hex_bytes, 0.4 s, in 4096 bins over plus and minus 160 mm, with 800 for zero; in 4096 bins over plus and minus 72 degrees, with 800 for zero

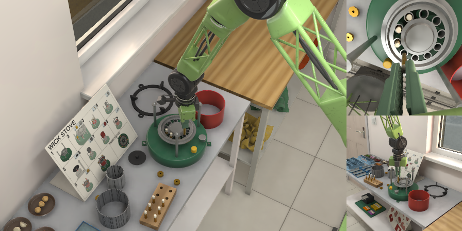R 45 1312 1099, 0 100 0, -16 0 99, 7. Base. Camera 1445, 0 75 66, 100 0 0

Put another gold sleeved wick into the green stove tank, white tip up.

7FE7FB99C800800800F24800800800
